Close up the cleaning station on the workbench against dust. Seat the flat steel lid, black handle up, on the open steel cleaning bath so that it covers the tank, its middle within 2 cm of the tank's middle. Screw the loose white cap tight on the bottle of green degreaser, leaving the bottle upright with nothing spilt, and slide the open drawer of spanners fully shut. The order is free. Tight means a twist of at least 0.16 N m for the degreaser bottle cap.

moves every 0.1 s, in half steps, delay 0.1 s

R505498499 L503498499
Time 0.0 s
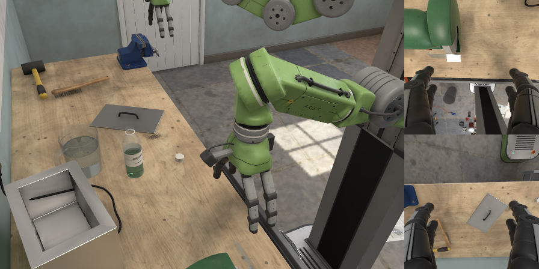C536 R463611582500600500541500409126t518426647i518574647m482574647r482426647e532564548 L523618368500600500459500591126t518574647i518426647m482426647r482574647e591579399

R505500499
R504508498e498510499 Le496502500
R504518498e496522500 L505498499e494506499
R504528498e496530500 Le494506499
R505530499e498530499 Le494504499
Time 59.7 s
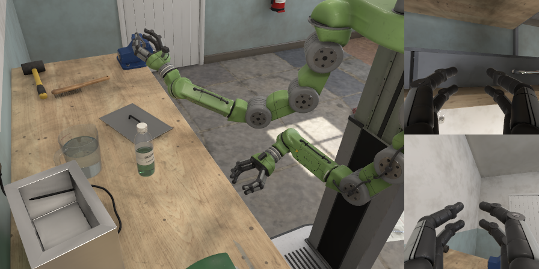C536 R445616567434444549571473565026t518479647i518521646m482521647r482479646e561669521 L540713471425537446559500419050t518533647i518467647m482467647r482533647e630684441

R495506504516470470500e526520522 Le499496502
R505496499501458479500
R514490485496452484500
R516486470500452484500e516512524
R509492454512454479500e508498521
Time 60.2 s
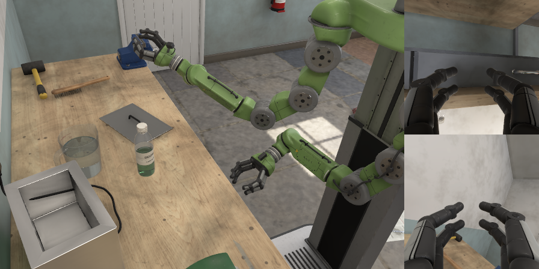C536 R445617565412457520539457581026t518479647i518521646m482521647r482479646e566674526 L541713471425537446559500419050t518533647i518467647m482467647r482533647e630683441

R493506445529458475500e493488524
R472528444544464468500e478476526 Le499502502
R458544445555466465500e464464530
R459556448561466464500e459454529 Le499500502
R469562454562466465500e459448527 Le499502502
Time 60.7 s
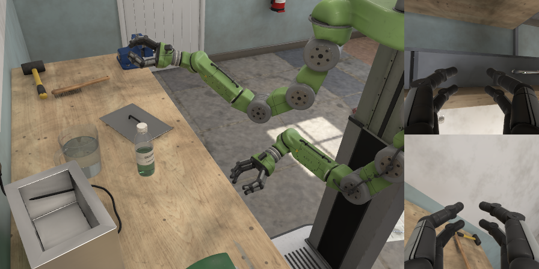C536 R437626550403484480499424565026t518479647i518521646m482521647r482479646e561667532 L540713471425537446559500419050t518533647i518467647m482467647r482533647e630683441

R483562462561466467500e461448526
R498556468558464469500e464448525 Le499504502
R510552476555464474500e468448523 Le499506502
R518552481551464477500e472452523
R525544489547464479500e475450518 Le499496502
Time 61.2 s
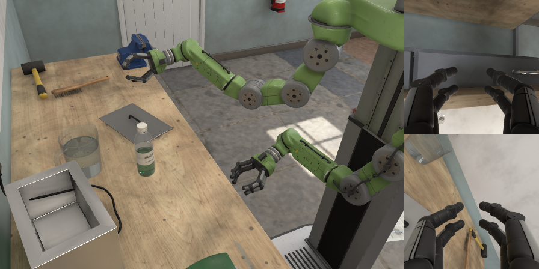C536 R436642542415524454465407515026t518479647i518521646m482521647r482479646e554655538 L541713471425537446559500419050t518533647i518467647m482467647r482533647e630684441

R531540495543466481500e478452517 Le499500502
R535536500538468483500e482458515
R534526501534470485500e483460513 Le499496502
R535522504530472488500e486462512 Le499498502
R534520506527474490500e487468511 Le499504502
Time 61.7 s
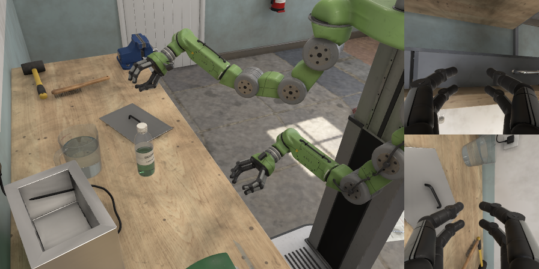C536 R444652542434551446455415475026t518479647i518521646m482521647r482479646e550646541 L541713471425537446559500419050t518533647i518467647m482467647r482533647e630683441

R531516507522478490500e488474509
R526512506518480492500e490476508 Le499500502
R520506505515484495500e491480507
R517504503509490496500e495484504 Le499502502
R512502503506494497500
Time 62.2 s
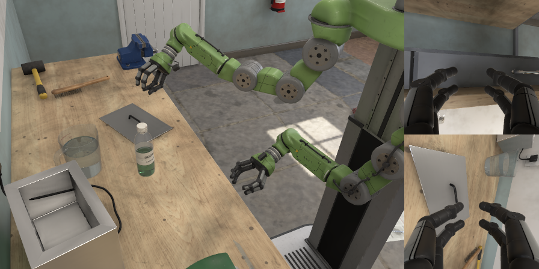C536 R450656543445563445455422455026t518479647i518521646m482521647r482479646e549641542 L540713471425537446559500419050t518533647i518467647m482467647r482533647e630684441

hold
hold
hold
R502506497t500501500m500498499r500501500
R500516496t500505499i500495499m500493498r500506499
R499534495t500501500i500499500m500499500r500501500
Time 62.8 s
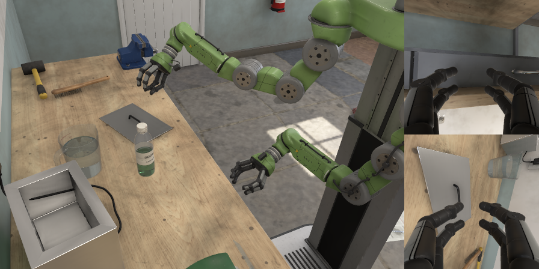C536 R451658544447564445455424454025t518480647i518521646m482520646r482479646e549641542 L541713471425537446559500419050t518533647i518467647m482467647r482533647e630684441

R497548494
R496556491
R496554491
R500540493
R500526496500500500500
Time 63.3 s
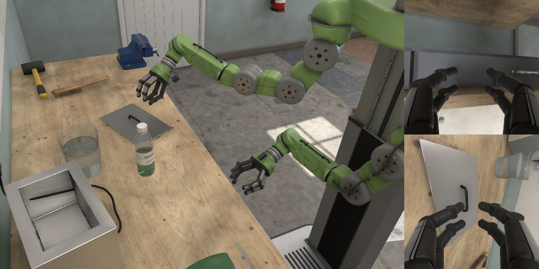C536 R449670542447564445455423454023t518481647i518520646m482519647r482480646e549646541 L540713471425537446559500419050t518533647i518467647m482467647r482533647e630684441

hold
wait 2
R503498499
Rt500503500i500498500m500497500r500502500
R499504495t500502500i500499500m500497500
R493510489t500506498i500492498m500491497r500509498
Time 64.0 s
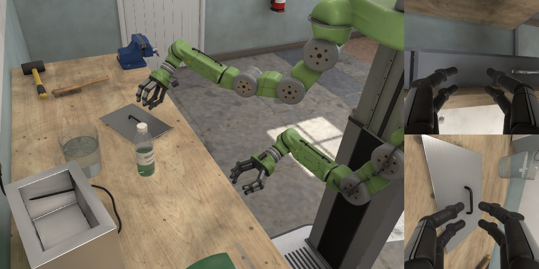C536 R449673542447564445455424454021t518482647i518519646m482518647r482481646e549647541 L541713471425537446559500419050t518533647i518467647m482467647r482533647e630684441

R484520479t500502500i500497500m500498500r500503500
R479528473t500505499i500495499m500494498r500505498
R474534469501500503500t500499501i500501501m500502501r500498501
R474534469m500502501
R480528472i500502501
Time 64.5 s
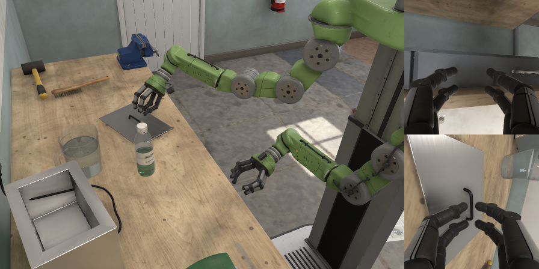C536 R443680536447564445456423454013t518486646i518515646m482513645r482486646e546648538 L540713471425537446559500419050t518533647i518467647m482467647r482533647e630684441

R484518479500500500500
R493508489
R497504494
hold
R502502497
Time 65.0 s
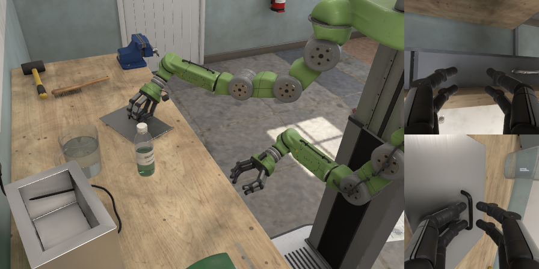C536 R440683532447564445456423453016t518484647i518516646m482515647r482486646e544648537 L541713471425537446559500419050t518533647i518467647m482467647r482533647e630684441

Rr500498501
Rr500497501
Rt500503500i500498500m500497500r500500501
Rt500505500i500496500m500495500r500503501
Rt500505500
Rt500505500i500496500m500495500r500504500
Rt500499500i500496500m500495500r500505500
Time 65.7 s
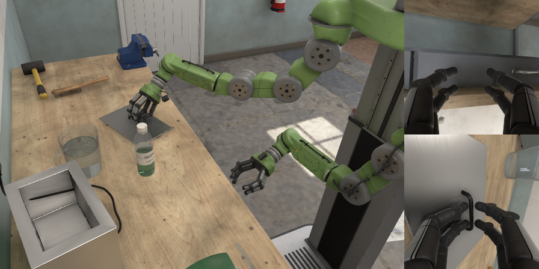C536 R440684532447564445456423453008t518489647i518513646m482512647r482489647e544648537 L540713471425537446559500419050t518533647i518467647m482467647r482533647e630684441

Ri500496500m500499500r500499500
Ri500495500m500500499r500499500
Rt500505498i500496498m500494497r500506497
Rt500510497i500491495m500487495r500513495
Rt500513495i500485492m500482492r500518492
R503498499i500484492m500482492r500517492
hold
Rm500481492
Ri500485493
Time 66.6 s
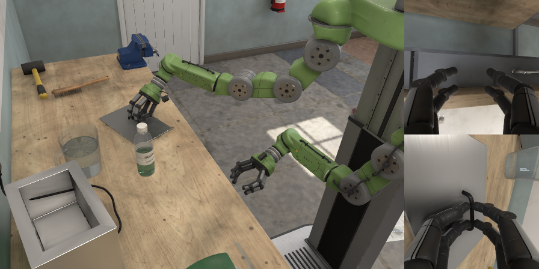C536 R440684532447564444456423454002t518491646i518509646m482510647r482491646e544648537 L541713471425537446559500419050t518533647i518467647m482467647r482533647e630684441

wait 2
R503494499
R503490499
R503480499
R503470499
R504470498i500491496m500488494r500513494
R502472497t500507497i500490496m500488494r500513494
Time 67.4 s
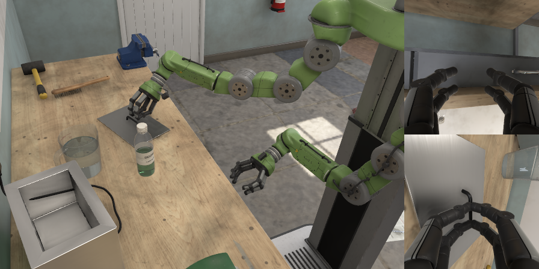C536 R440680532447564445456423454000t518494645i518504644m482504645r482495645e544647537 L541713471425537446559500419050t518533647i518467647m482467647r482533647e630684441

R501478498t500498502i500503503m500501502r500499502
Rt500501501i500500502m500499501r500502501
Rt500503501i500499502r500502501
Rt500504498i500494498m500493497r500507497
Rt500505497i500493496m500491496r500508496
R504500500t500500498i500498497m500497497r500503497
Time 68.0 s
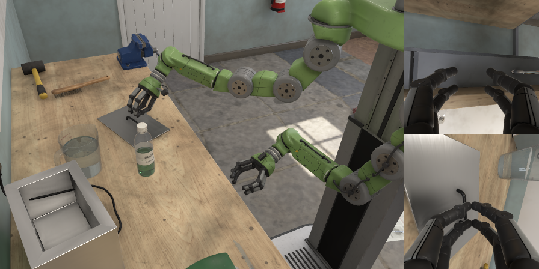C536 R440677532447564444456423454000t518493646i518506646m482506647r482494647e544646537 L540713471425537446559500419050t518533647i518467647m482467647r482533647e630684441

R506506501500502500500t500495500i500506500m500505499r500495500
R508512502500504500500t500492501i500510501m500509500r500491500
R508514502t500493501m500509501
R503516499500502500500
R497516494
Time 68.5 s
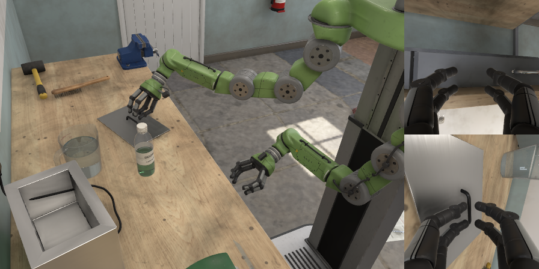C536 R440680533446564445455423455014t518485647i518515647m482515647r482486646e545648537 L541713471425537446559500419050t518533647i518467647m482467647r482533647e630684441

R493514489m500501500
R493512489
R494508490
R498506492502502501500
R499506495
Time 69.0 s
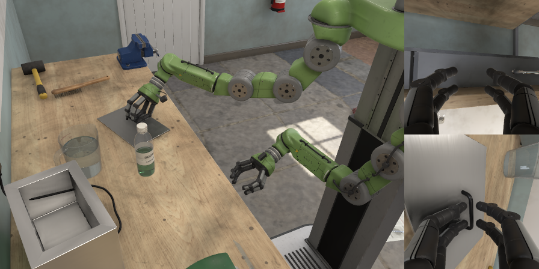C536 R438684531446564446455423455015t518485647i518516647m482515647r482486646e544648536 L541713471425537446559500419050t518533647i518467647m482467647r482533647e630684441

R499506495
Rr500497501
hold
Rr500495502
Rr500494502
Rt500505500i500496500m500496500r500500502
Rt500506500i500494500m500495500r500503501
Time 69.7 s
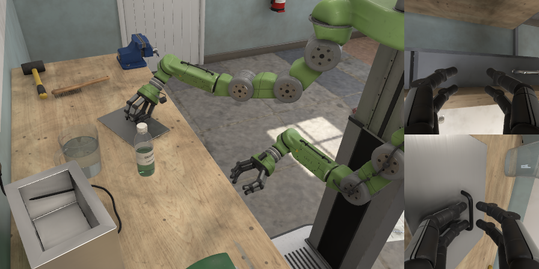C536 R438684530445565447454424454015t518485647i518516647m482515647r482487646e544648535 L541713471425537446559500419050t518533647i518467647m482467647r482533647e630684441

Rt500506500m500495500r500504501
Rt500500499i500494500m500494500r500502500
Rt500502499i500497499m500497499r500502499
Rt500507497i500491496m500491496r500508496
Rt500512496i500486493m500485493r500515493
Rt500512495i500483492m500483492r500517492
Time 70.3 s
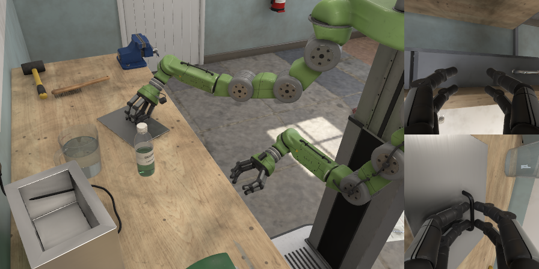C536 R438684530445564446454424455003t518491646i518510647m482511647r482492646e544648535 L540713471425537446559500419050t518533647i518467647m482467647r482533647e630684441

Rm500483492r500516493
Rr500515493
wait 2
R503496499
R503494499
R503490499
R504484498
R504480498
R503480499
R503480499
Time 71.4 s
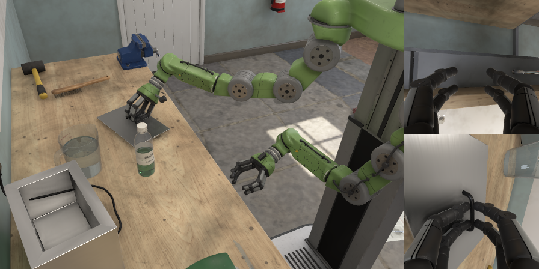C536 R438682530446565446454424455003t518491646i518510647m482511647r482492646e544648535 L540713471425537446559500419050t518533647i518467647m482467647r482533647e630684441

R503482499
R503486499498498499500
R503490499
hold
hold
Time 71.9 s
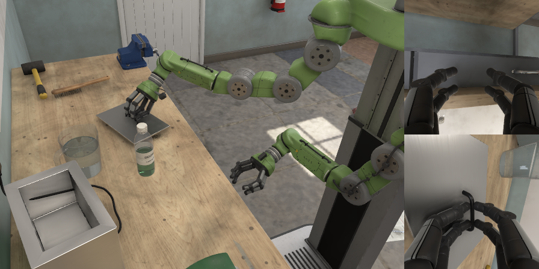C536 R438680530446564445454423455003t518491646i518510647m482511647r482492646e543646536 L540713471425537446559500419050t518533647i518467647m482467647r482533647e630684441

R505492499
R505488499
R503480499501502503500
R503472499
R503464499
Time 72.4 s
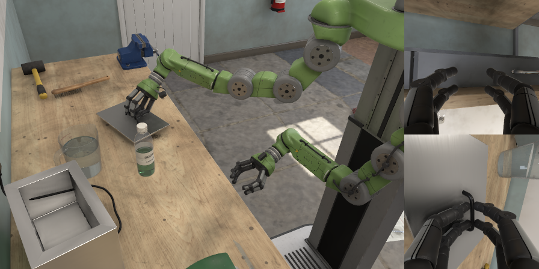C536 R438677530445564446454423455003t518491646i518510647m482511647r482492646e544646536 L540713471425537446559500419050t518533647i518467647m482467647r482533647e630684441

R503460499
R504464498
R504468498
R503476499
R503484499
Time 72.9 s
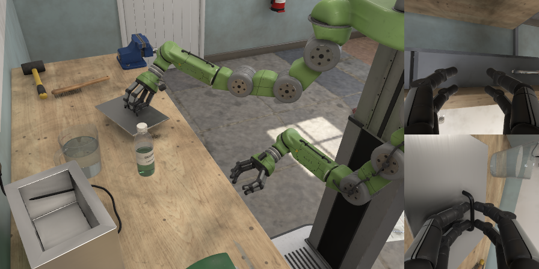C536 R438669530445564446455423455003t518491646i518510647m482511647r482492646e543643536 L540713471425537446559500419050t518533647i518467647m482467647r482533647e630684441

R503490499
hold
hold
R505486499
R506474497
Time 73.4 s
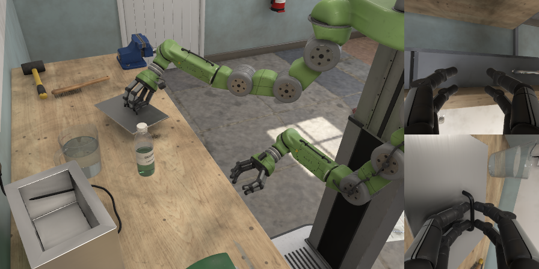C536 R438668530445564446454423455003t518491646i518510647m482511647r482492646e543643536 L540713471425537446559500419050t518533647i518467647m482467647r482533647e630684441

R509454493
R511440490
R512420488
R511412486
R511406486
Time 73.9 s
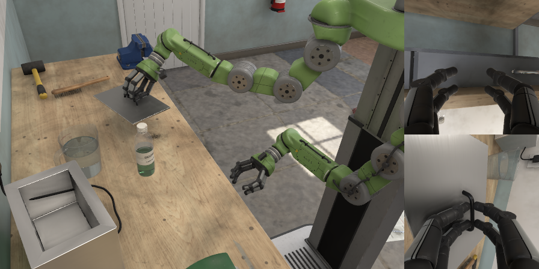C536 R439652528445564446455423455003t518491646i518510647m482511647r482492646e542637535 L540713471425537446559500419050t518533647i518467647m482467647r482533647e630684441

R511408486
R514414480500500500500
R516422470500502500500
R516438449500504500500
R518452430500506500500
